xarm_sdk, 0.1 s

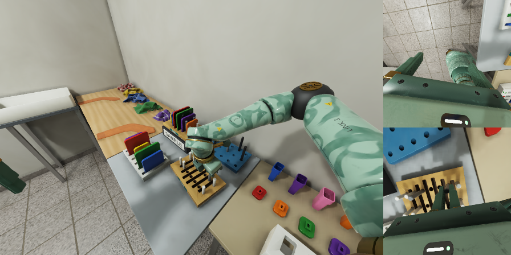R 447 -222 89, 7 -29 -95, -98 -21 0, 11. L 448 301 283, -1 0 -100, 0 -100 0, 110. Base. Head -22 35. Camera 181 -33 529, 76 -31 -58, -38 -93 0
right.set_servo_cartesian([447.1, -222.3, 89.3, -179.8, -17.4, -77.8])
right.set_gripper_position(87)
left.set_servo_cartesian([448.0, 301.2, 282.8, -179.8, 0.5, 0.0])
left.set_gripper_position(850)
base.move(0.0, 0.0, 0.0)
head.move(-22.3, 35.2)

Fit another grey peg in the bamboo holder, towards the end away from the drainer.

right.set_servo_cartesian([447.1, -223.2, 78.9, -180.1, -16.9, -77.7])
right.set_gripper_position(0)
left.set_servo_cartesian([448.6, 301.1, 282.7, -179.7, 0.5, 0.0])
head.move(-22.4, 35.2)
